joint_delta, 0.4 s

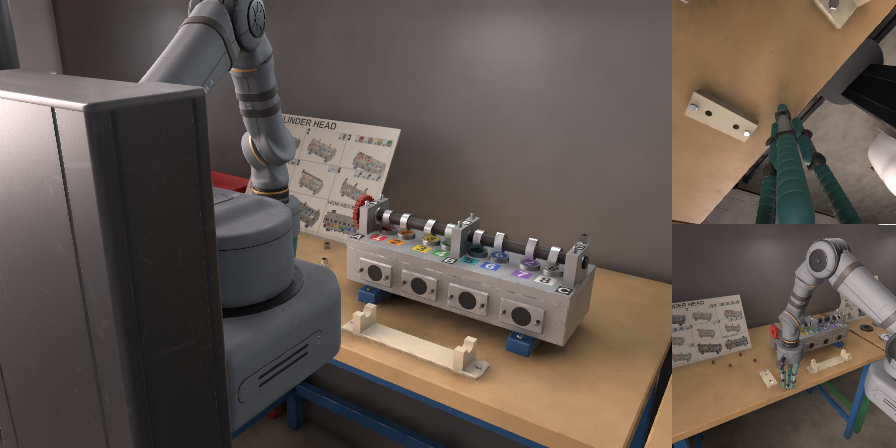R joints -89 72 53 107 -5 23 21, 412 264 844, 1 1 -100, -19 -98 -1, 24. Torso joints 821. Base. Camera -321 -418 1359, 76 56 -34, 59 -81 0

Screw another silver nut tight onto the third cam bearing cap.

R500498509496497495515482 B500500500
